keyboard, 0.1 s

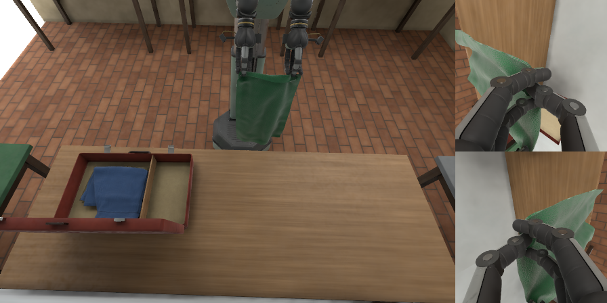R 65 588 708, -3 74 -68, 3 68 74, 0, tips 0 -7 144, 23 -13 139, 0 10 148, -23 -5 143. L 254 585 699, -3 73 -68, -2 -68 -73, 0, tips 0 2 141, 23 15 138, 0 -15 148, -23 8 141. Base. Camera 1100, 1 86 51, 100 -1 0

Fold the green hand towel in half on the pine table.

B -4 -4 0.0
